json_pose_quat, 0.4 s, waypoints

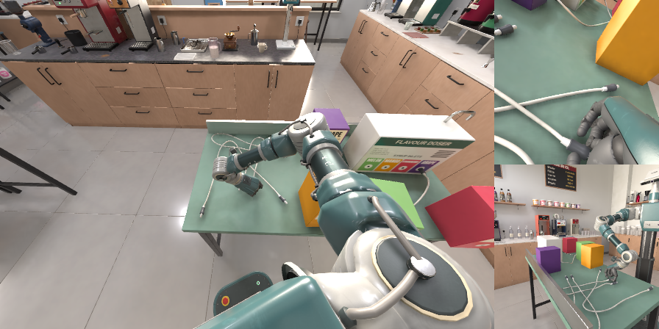R 464 -198 6, 16 -6 -98, -55 -84 -4, 12, tips 18 28 106, 17 67 108, 7 44 74, -10 41 66, -21 39 60. Base. Camera 117 -33 688, 56 -24 -79, -40 -92 0
{"arm": {"position": [0.464, -0.198, 0.006], "rotation": [0.007, 0.955, -0.285, 0.087], "gripper": 0.012, "thumb": [0.018, 0.028, 0.106], "index": [0.017, 0.067, 0.108], "middle": [0.007, 0.044, 0.074], "ring": [-0.010, 0.041, 0.066], "little": [-0.021, 0.039, 0.060]}, "base": [0.000, 0.000, 0.000]}

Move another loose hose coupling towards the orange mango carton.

{"arm": {"position": [0.464, -0.198, 0.002], "rotation": [0.020, 0.955, -0.285, 0.081], "gripper": 0.009, "thumb": [0.018, 0.031, 0.105], "index": [0.018, 0.063, 0.107], "middle": [0.007, 0.044, 0.073], "ring": [-0.010, 0.041, 0.065], "little": [-0.021, 0.039, 0.059]}}
